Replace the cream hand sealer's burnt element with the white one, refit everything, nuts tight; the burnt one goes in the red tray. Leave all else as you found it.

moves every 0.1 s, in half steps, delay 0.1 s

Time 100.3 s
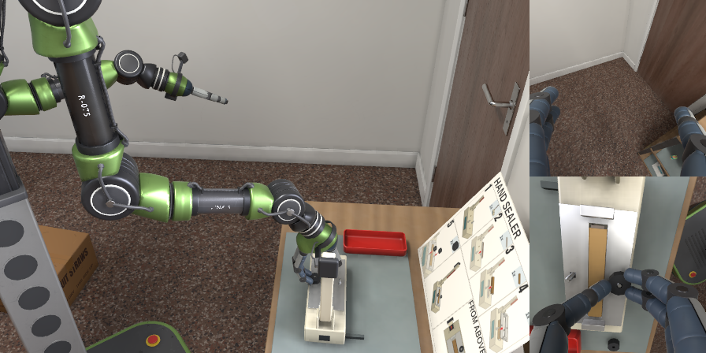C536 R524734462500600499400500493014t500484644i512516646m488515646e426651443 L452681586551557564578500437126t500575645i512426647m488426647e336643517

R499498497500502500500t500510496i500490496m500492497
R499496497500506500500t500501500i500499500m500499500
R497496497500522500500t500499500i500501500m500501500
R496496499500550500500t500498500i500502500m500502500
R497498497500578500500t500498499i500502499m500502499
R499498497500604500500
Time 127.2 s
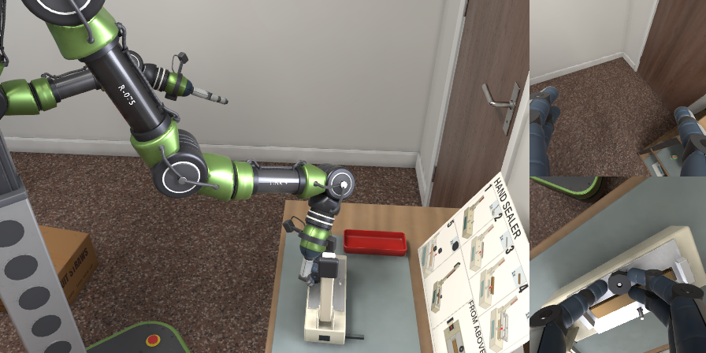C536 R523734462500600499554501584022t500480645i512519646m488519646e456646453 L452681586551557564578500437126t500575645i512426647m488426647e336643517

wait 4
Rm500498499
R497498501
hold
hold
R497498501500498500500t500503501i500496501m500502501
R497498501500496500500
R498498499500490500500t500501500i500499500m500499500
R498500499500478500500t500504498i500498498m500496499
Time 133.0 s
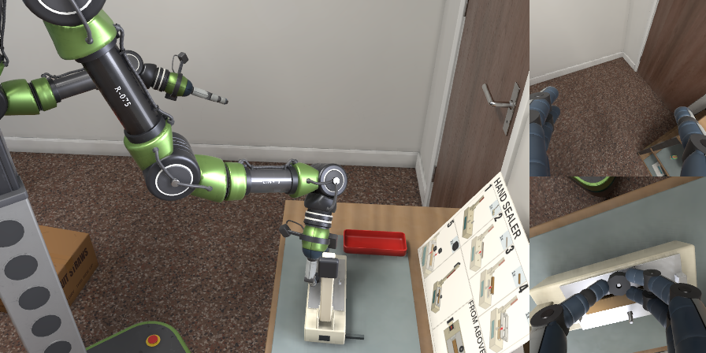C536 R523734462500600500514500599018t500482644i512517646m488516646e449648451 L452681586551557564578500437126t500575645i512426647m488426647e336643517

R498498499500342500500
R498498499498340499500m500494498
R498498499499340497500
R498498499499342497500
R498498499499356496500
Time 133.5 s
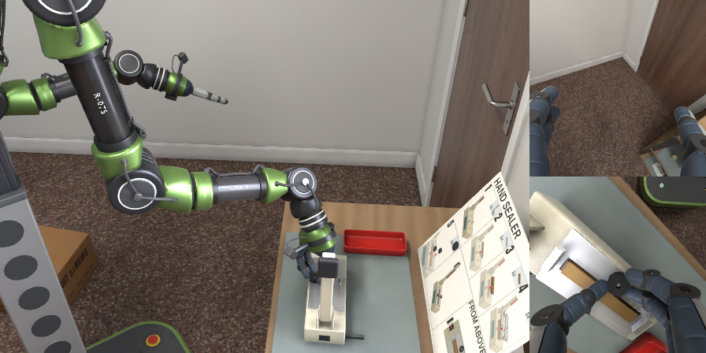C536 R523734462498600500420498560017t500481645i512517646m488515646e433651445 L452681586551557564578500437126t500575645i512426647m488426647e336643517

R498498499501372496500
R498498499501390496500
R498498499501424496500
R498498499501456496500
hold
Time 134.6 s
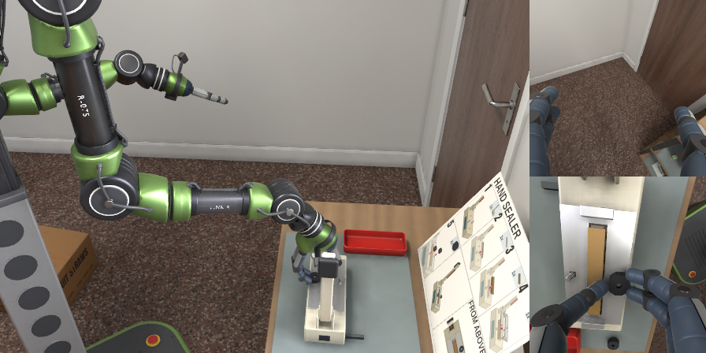C536 R523734462500600500400500493019t500481645i512517646m488516646e426651443 L452681586551557564578500437126t500575645i512426647m488426647e336643517

R498498499500540500500t500498500i500502500m500502500
R498498499500568500500
R498498499500594500500i500501500m500501500
R499498497498618499500
R501498498499638497500
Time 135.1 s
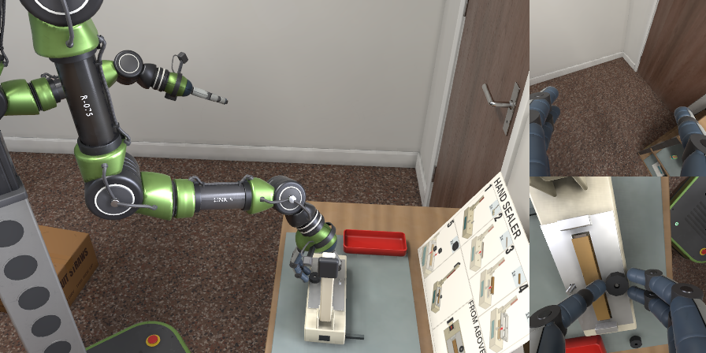C536 R523734462499600500404499529023t500478645i512519646m488518646e428651443 L452681586551557564578500437126t500575645i512426647m488426647e336643517

R501498498499652497500t500501499
R503498499497660497500
R501496498497662497500t500502499
R501496498496662499500
R499496497498662499500
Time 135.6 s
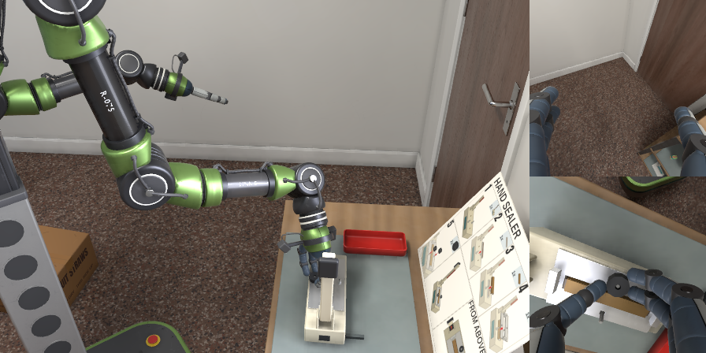C536 R523734462501600500486500599022t500479644i512519646m488518646e444650450 L452681586551557564578500437126t500575645i512426647m488426647e336643517

R498496499499654502500
R496496499499614502500
hold
Rt500500501i500501500m500501500
R498498499m500502500
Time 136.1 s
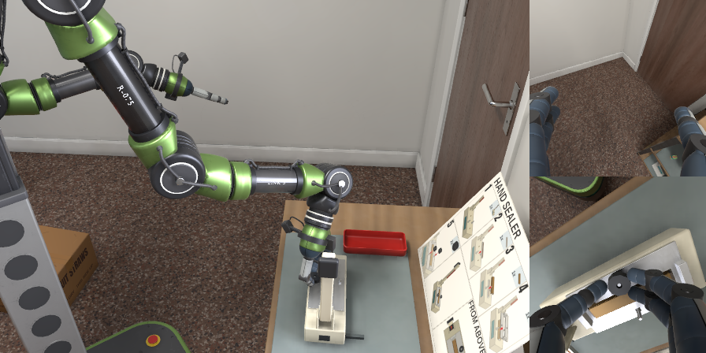C536 R523734462500600499553500585022t500479644i512519646m488519646e455647452 L452681586551557564578500437126t500575645i512426647m488426647e336643517

Ri500501500
hold
Rt500503501i500497501m500497501
Rt500504501
R498500499500496500500t500504500i500496500m500496500
R498498499500492500500t500502499i500498499m500499499
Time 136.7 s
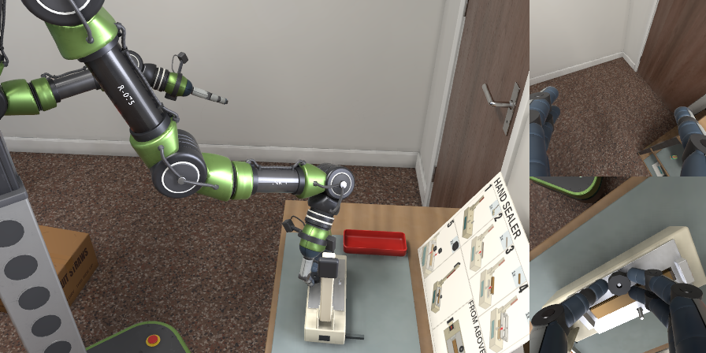C536 R523734462500600499554500584020t500481646i512519647m488518647e456647452 L452681586551557564578500437126t500575645i512426647m488426647e336643517

R498500499500480500500t500506497i500496498m500497498
R500500500500442500500t500510496i500493497m500494498
R500498500500398500500m500494498
R500498500500364500500t500507498m500495499
R500498500500348500500t500509497m500495499
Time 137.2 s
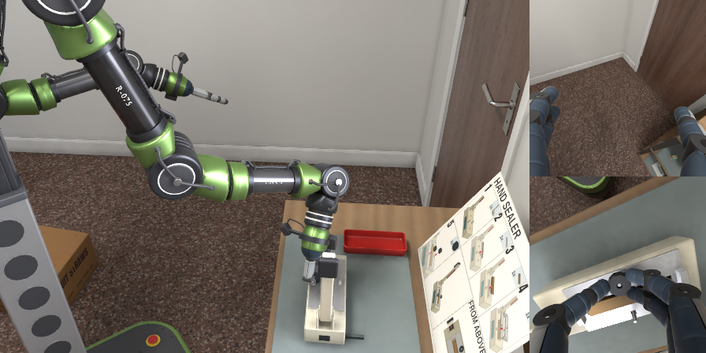C536 R523734462500600500523500597017t500483645i512517646m488516646e449648451 L452681586551557564578500437126t500575645i512426647m488426647e336643517

R499498502500342500500t500510496i500493498m500494498
R499498502498340499500t500511496i500492498m500493498
R497498501499340497500
R497498501499342497500m500494498
R497496501499356496500
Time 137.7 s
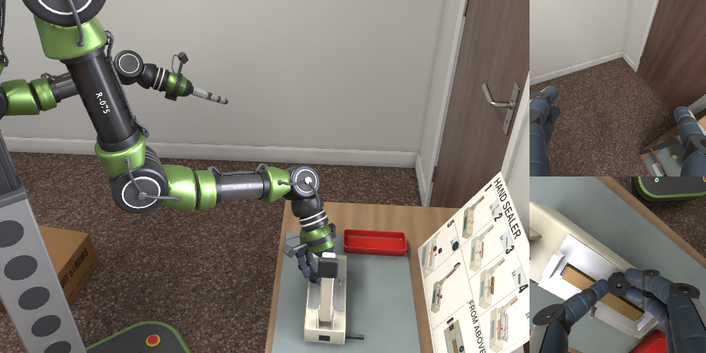C536 R523734462498600500427499568016t500483645i512516646m488516646e433651445 L452681586551557564578500437126t500575645i512426647m488426647e336643517

R497498501501372496500
R498498499501390496500
R498498499501424496500
R498498499501456496500
hold
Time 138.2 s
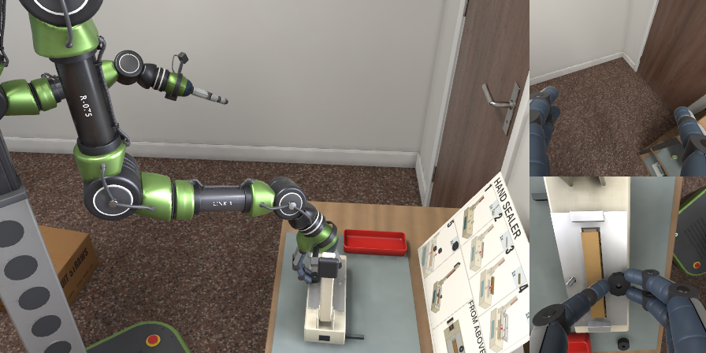C536 R523734462499600499400499498016t500482645i512516646m488516646e426651443 L452681586551557564578500437126t500575645i512426647m488426647e336643517

hold
Rt500508497i500496498m500497499
hold
Rt500506498i500497499m500498499
R498498499500504500500t500502500i500498500m500499500
R496498499500512500500t500499500i500500501m500501500
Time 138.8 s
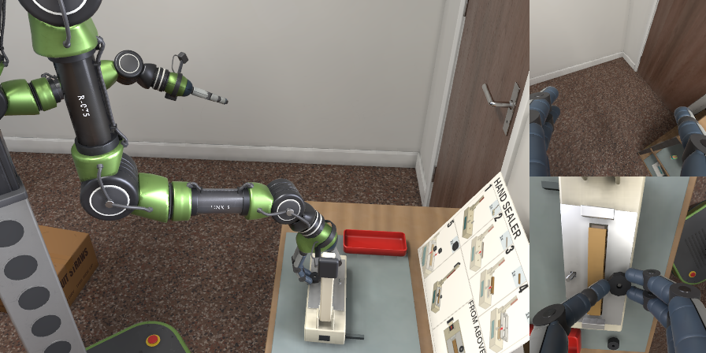C536 R524734462500600500400500493017t500483645i512517646m488517646e426651443 L452681586551557564578500437126t500575645i512426647m488426647e336643517

R496498499500540500500t500498500i500501500m500502500
R496498499500568500500t500497500i500503500m500503500
R498498499500594500500m500502500
R501498498500618500500i500502500
R501498498499638497500t500501499
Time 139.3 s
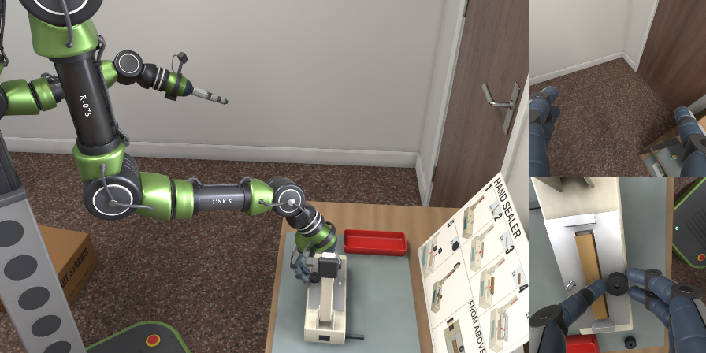C536 R523734462499600500404499529025t500478646i512520647m488519646e429651444 L452681586551557564578500437126t500575645i512426647m488426647e336643517

R501498498499652497500
R503496499497660497500
R503496499496662499500
R501496498496662499500t500501500
R498496499497662501500
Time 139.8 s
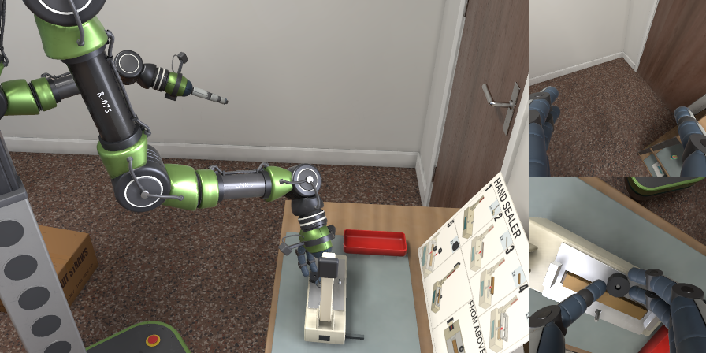C536 R523734462500600501475499597024t500478645i512520647m488519646e444650450 L452681586551557564578500437126t500575645i512426647m488426647e336643517

R496496499497654501500t500500501i500501500m500501500
R496496499499614502500t500499500
R496496499499566502500t500499500
hold
Rm500501500
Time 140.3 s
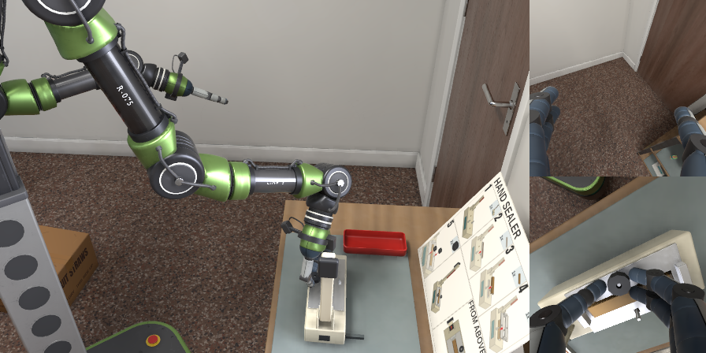C536 R523734462501600499552500585025t500478645i512521647m488520646e455647452 L452681586551557564578500437126t500575645i512426647m488426647e336643517

hold
hold
Rt500503500i500496500m500497500
R500500500500496500500t500504500i500495500m500496500
R500500500500492500500t500504500i500495500
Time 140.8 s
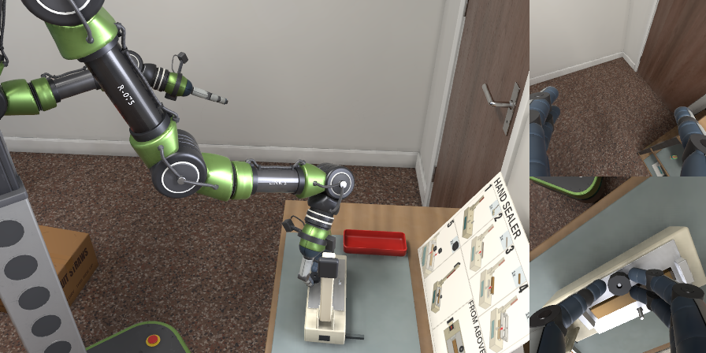C536 R523734462500600499554501584023t500479645i512519647m488520646e456647452 L452681586551557564578500437126t500575645i512426647m488426647e336643517

R498500499500480500500t500500501i500499500m500501500
R498500499500442500500t500504498i500497498m500498499
R498500499502398501500t500509496i500494497m500494498
R500498500500364500500t500511496i500492497m500492498
R500496500500348500500
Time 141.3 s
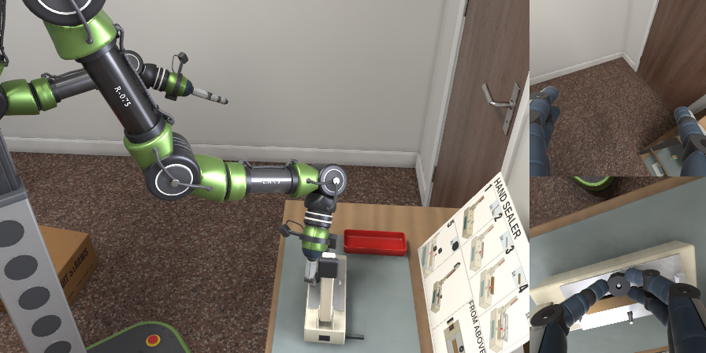C536 R523734462500600500513500599018t500482644i512516646m488517646e449648451 L452681586551557564578500437126t500575645i512426647m488426647e336643517

R500496500498342499500i500493498m500493498
R500496500498340499500
R500498500499340497500t500510496
R498496499499344497500
R498496499501356496500
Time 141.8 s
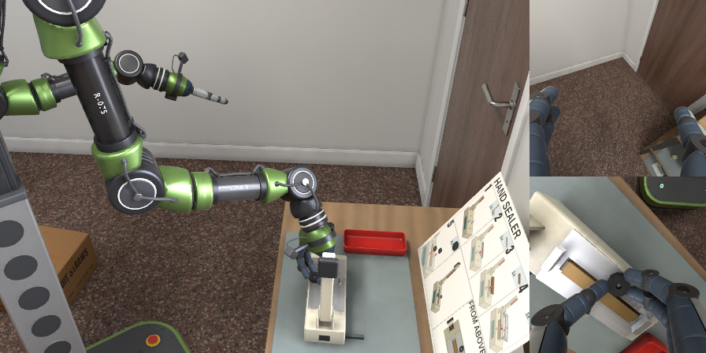C536 R523734462498600500420498560017t500482645i512516646m488517646e433651445 L452681586551557564578500437126t500575645i512426647m488426647e336643517

R497496501501372496500
R498498499501390496500
R500496500501424496500
R500496500501456496500
hold
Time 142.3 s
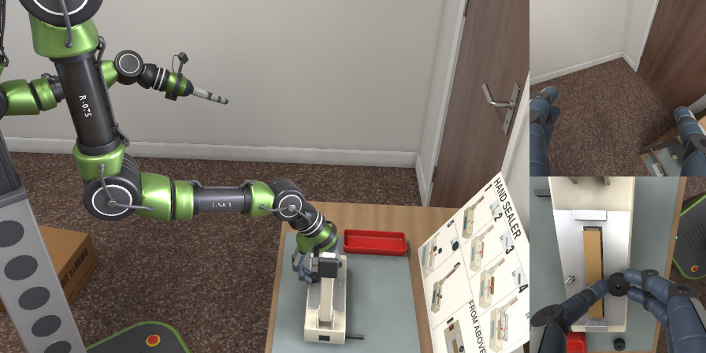C536 R523734462499600499400499496017t500482644i512515646m488517646e426651443 L452681586551557564578500437126t500575645i512426647m488426647e336643517

hold
hold
hold
R498498499500504500500t500508498i500495499m500495499
R498498499500512500500t500503499i500498499m500498499
R496498499500540500500t500499500i500501500m500501500
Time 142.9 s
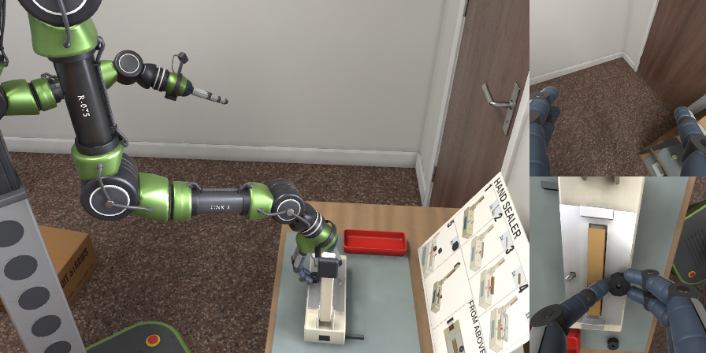C536 R523734462500600499400500493017t500482644i512516646m488517646e426651443 L452681586551557564578500437126t500575645i512426647m488426647e336643517

R496498499500568500500t500498500i500502500m500502500
R498498499501594498500
R498498499499618497500
R501498498499638497500
R501498498499654497500
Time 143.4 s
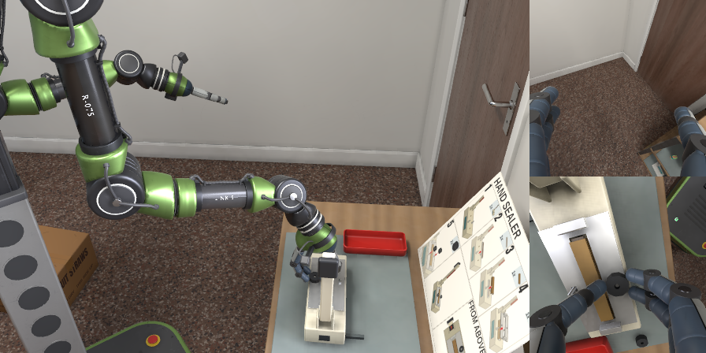C536 R523734462499600500411499545023t500478645i512518646m488519646e431651445 L452681586551557564578500437126t500575645i512426647m488426647e336643517

R501498496499660497500
R501496498496662499500t500502499
R499496497498662499500
R498496499497662501500
R498496499497654501500
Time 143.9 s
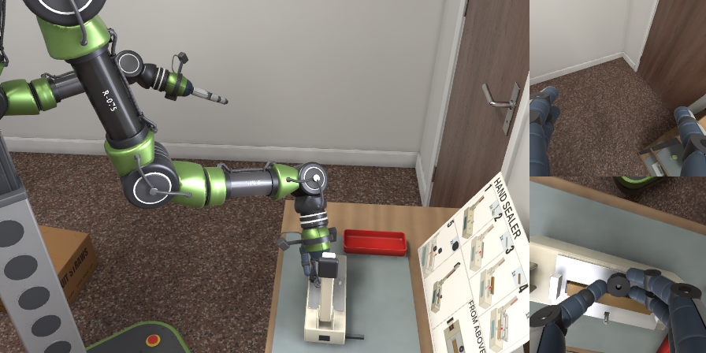C536 R523734462501600501496499600022t500479644i512518646m488519646e448649451 L452681586551557564578500437126t500575645i512426647m488426647e336643517

R498496499499614502500
R496496499499566502500t500499500
hold
Rt500501500
hold
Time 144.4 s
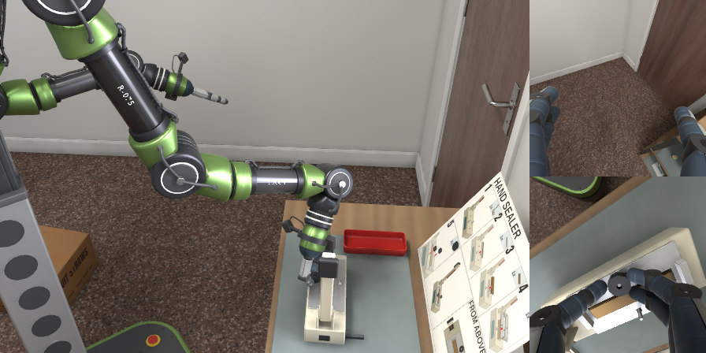C536 R523734462500600499554500584023t500479644i512519646m488519646e455647452 L452681586551557564578500437126t500575645i512426647m488426647e336643517

Ri500499499
Rt500501501i500500499m500497500
R500500500500498500500t500502501i500501500m500496500
R500498500500496500500
R498498499500490500500t500501500i500499500m500499500
R498498499500480500500t500504498i500496499m500497499
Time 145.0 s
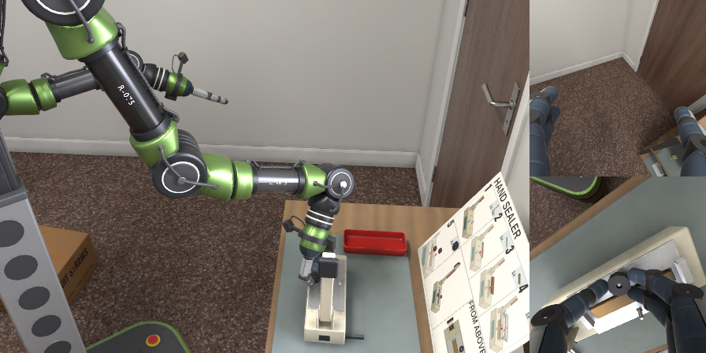C536 R523734462500600499553501585021t500481645i512519646m488517647e456647452 L452681586551557564578500437126t500575645i512426647m488426647e336643517

R498500499500442500500t500508497i500493498m500494498
R500498500500400500500t500508497i500493498
R500496500500366500500t500506498i500495499
R500496500500350500500t500507498
R500496500500342500500t500508497i500495499m500494498
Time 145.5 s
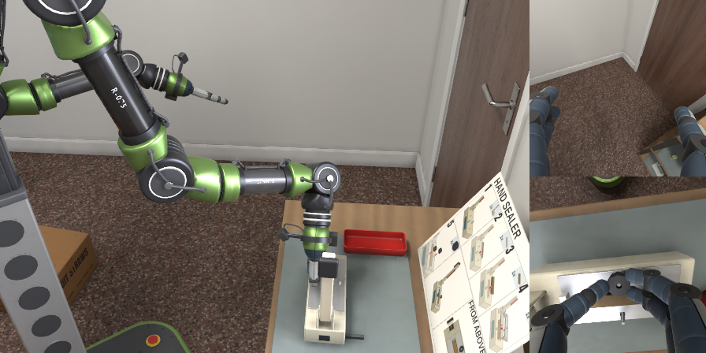C536 R523734462500600500493499600017t500482645i512517646m488516646e446649450 L452681586551557564578500437126t500575645i512426647m488426647e336643517

R500496500498340499500t500510497i500494498m500493498
R498496499499340497500
R497494501499342497500i500494498
R497494501499356496500t500510496
R497494501501372496500
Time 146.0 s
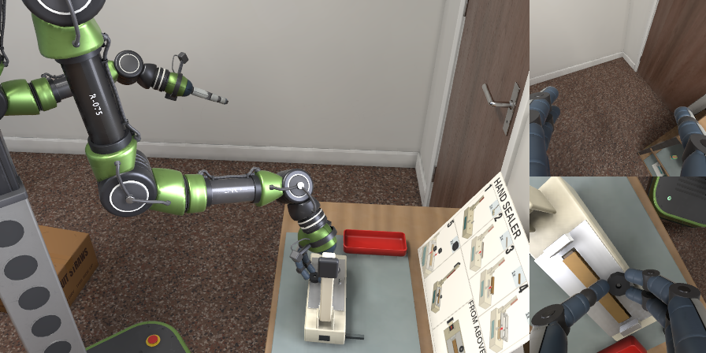C536 R523734462498600500414498551017t500482645i512516646m488515646e433651445 L452681586551557564578500437126t500575645i512426647m488426647e336643517

R498494499501390496500
R498494499501424496500
hold
hold
R498494499503494499500
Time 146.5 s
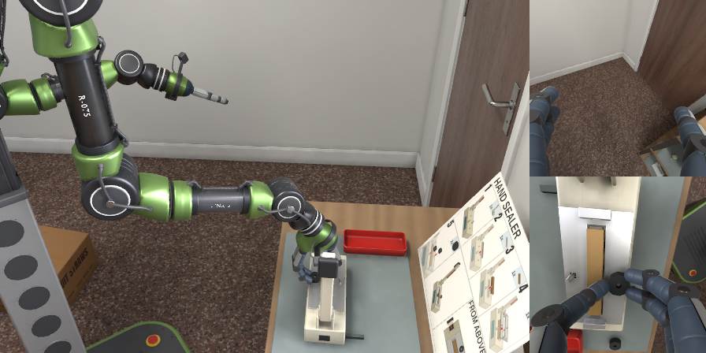C536 R523734462499600499400499495017t500482644i512516646m488515646e426651443 L452681586551557564578500437126t500575645i512426647m488426647e336643517

hold
hold
hold
R498498499500504500500t500508498i500496499m500495498
R498498499500512500500t500503499i500499499m500498499
R496500499500538500500t500499500i500501500m500501500
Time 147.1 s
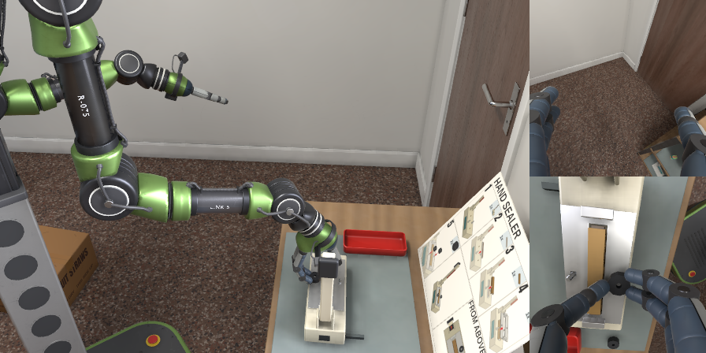C536 R523734462500600500400500494017t500482645i512516646m488516647e426651443 L452681586551557564578500437126t500575645i512426647m488426647e336643517

R496500499500568500500t500498500i500502500m500502500
R498500499500594500500t500498500i500502500m500502500
R498500499498618499500i500502500
R501498498499638497500
R501498498499654497500t500501499
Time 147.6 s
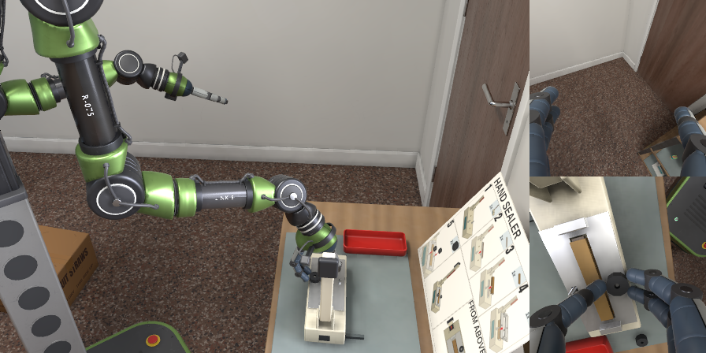C536 R523734462498600500411498545024t500478645i512519646m488518647e431651445 L452681586551557564578500437126t500575645i512426647m488426647e336643517

R503496499497660497500
R501496498496662499500t500501499
R499498497498662499500
R498498499498662499500
R498498499497654501500t500501500
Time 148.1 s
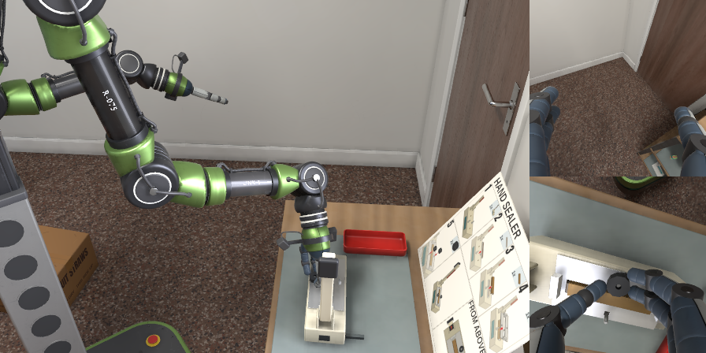C536 R523734462501600501496499600023t500479644i512519646m488519647e448649451 L452681586551557564578500437126t500575645i512426647m488426647e336643517

R496496499499614504500t500500501i500501500m500502500
R496496499499566504500
Rm500502500
hold
Rt500499501
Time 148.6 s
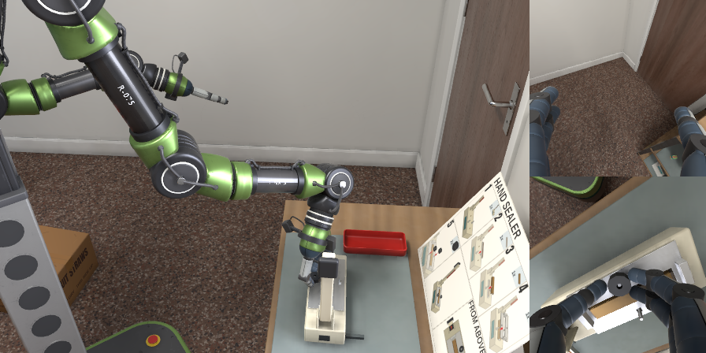C536 R523734462500600499554501584024t500479645i512520646m488521647e456647453 L452681586551557564578500437126t500575645i512426647m488426647e336643517

Ri500501501
Rt500503501i500497501m500495500
Rt500505500i500496500
R498500499500496500500t500502499i500499499m500499499
R498498499500492500500t500505498i500497499m500497499
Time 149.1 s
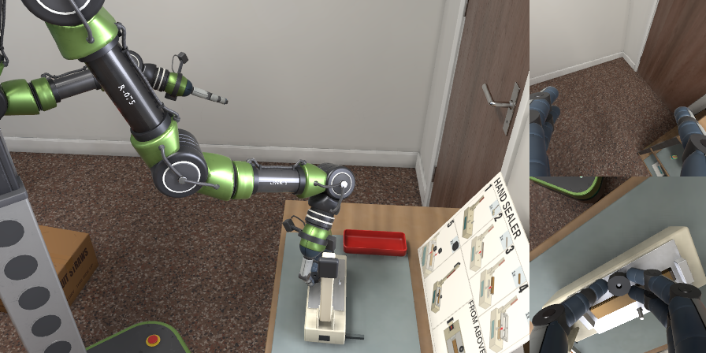C536 R523734462500600499554501584020t500481646i512518647m488518647e456646453 L452681586551557564578500437126t500575645i512426647m488426647e336643517

R498498499500480500500t500508497i500495498m500494498
R500498500502440501500t500510496i500493498m500492497
R500496500502398501500t500507497i500495498m500493498
R500496500500364500500t500507498i500495499
R500494500501350498500t500509497i500495498m500493498
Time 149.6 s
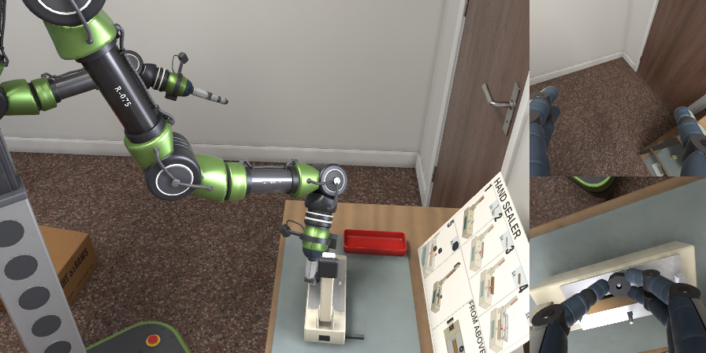C536 R523734462499600500513500599018t500482645i512516646m488518646e450648451 L452681586551557564578500437126t500575645i512426647m488426647e336643517

R498496499499344497500t500510497i500494499m500492498
R500494500499342497500t500511496i500493498m500491497
R500496500499340497500
R500494500499342497500
R498494499499356497500
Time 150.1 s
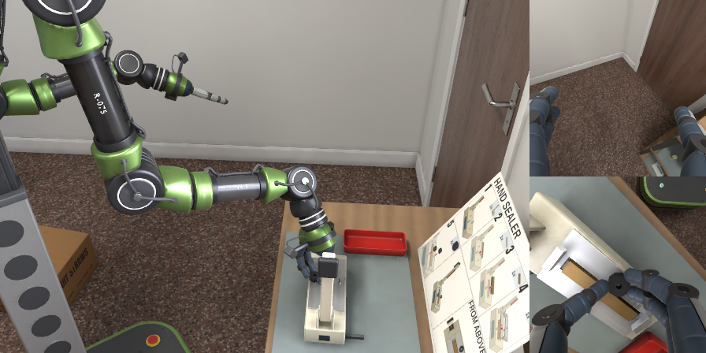C536 R523734462498600500427499568017t500482645i512516646m488517646e436651446 L452681586551557564578500437126t500575645i512426647m488426647e336643517

R498494499501372496500
R498496499501390496500
R500496500501424496500
R500496500501456496500
hold
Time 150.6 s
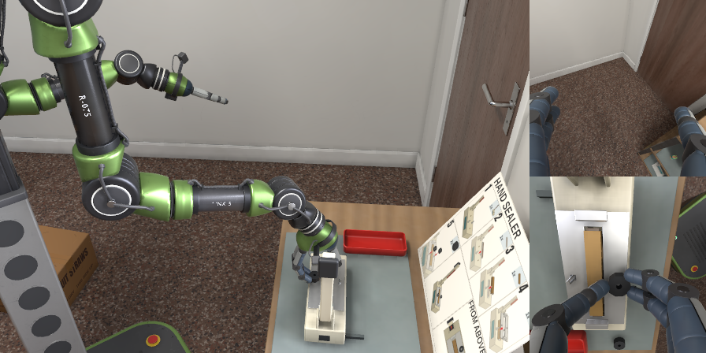C536 R523733462499600499400499496017t500482645i512516646m488517646e426651443 L452681586551557564578500437126t500575645i512426647m488426647e336643517

Rt500507498i500496498m500494498
hold
hold
R498488499
R498478499
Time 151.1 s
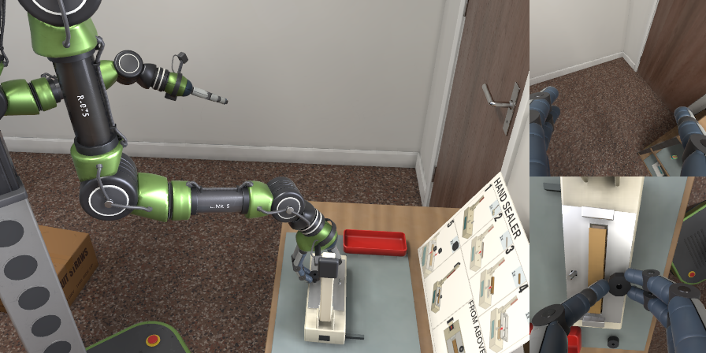C536 R523733462500600499400500493018t500482645i512516646m488517646e426651443 L452681586551557564578500437126t500575645i512426647m488426647e336643517

R498470499
R498470499
R498478499
hold
hold
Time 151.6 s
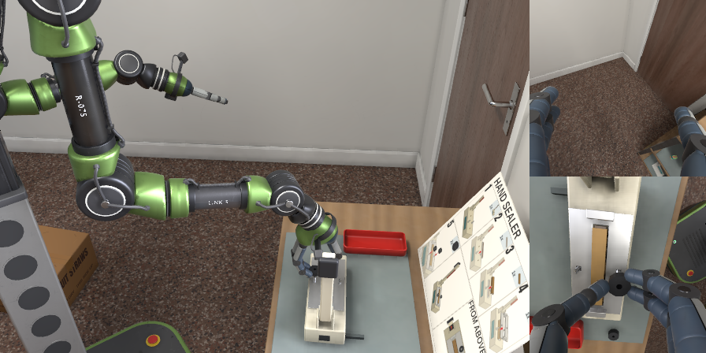C536 R523728462500600499400500493018t500482645i512516646m488517646e424651443 L452681586551557564578500437126t500575645i512426647m488426647e336643517

hold
hold
R497498524500504500500
R492498552500510500500
R487500586501516498500
R484500608501522498500
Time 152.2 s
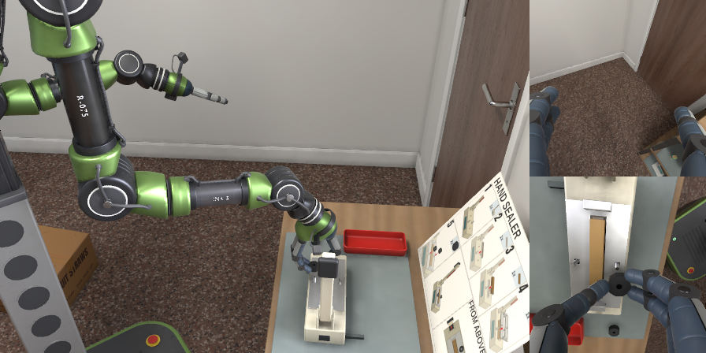C536 R523728468500600499400500497018t500482645i512516646m488517646e426651443 L452681586551557564578500437126t500575645i512426647m488426647e336643517

R481500624503524499500
R482502631502526501500
R485518621503524499500
R486542605502520501500
R488564570
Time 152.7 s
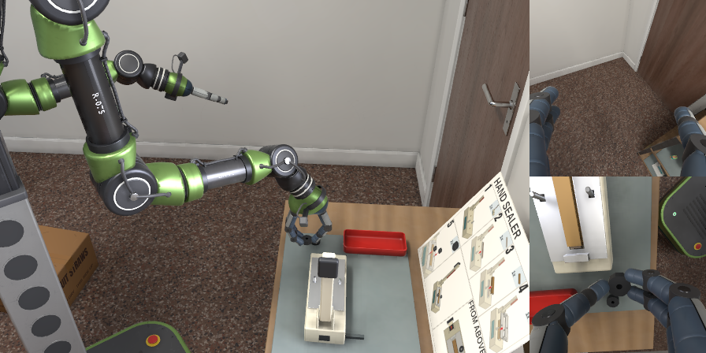C536 R520730490500600500401500512018t500482645i512516646m488517646e432651446 L452681586551557564578500437126t500575645i512426647m488426647e336643517

R494576538i500495498
R496580513t500508497i500494498m500492497
R497574503t500510497i500493498m500491497
R496560499
R498544499
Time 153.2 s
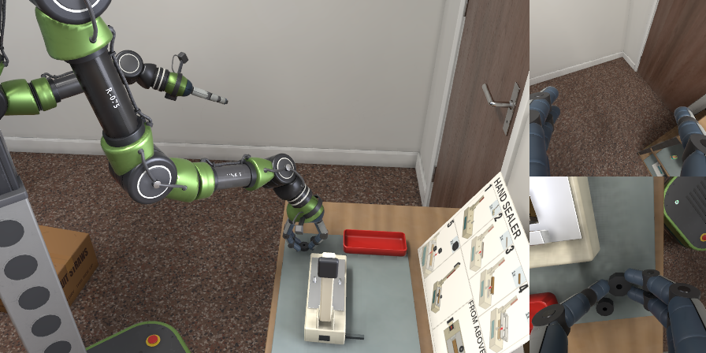C536 R519744497500600500401500515017t500482645i512516646m488517646e440650452 L452681586551557564578500437126t500575645i512426647m488426647e336643517

R498526499t500508498i500494498m500492498
Rt500506498i500495498m500494498
hold
hold
hold
